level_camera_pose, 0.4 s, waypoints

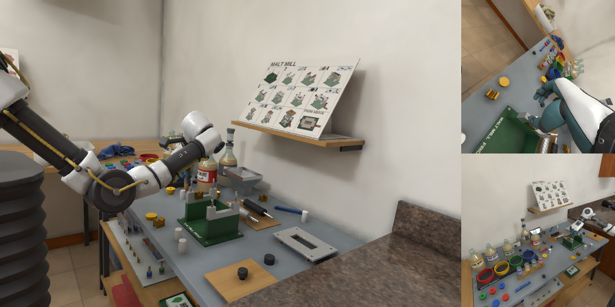R -135 304 932, 17 98 14, -64 0 77, 36, tips 15 21 124, 24 72 125, 6 72 125, -10 41 63, -21 39 57. Base. Camera 471, 2 22 98, 100 -8 0
R466576483517598514436500577036t500500500i500500500m500500500r500500500l500500500 B500500500

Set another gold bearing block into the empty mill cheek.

R446603472518596520428499569036r500499503l500500502
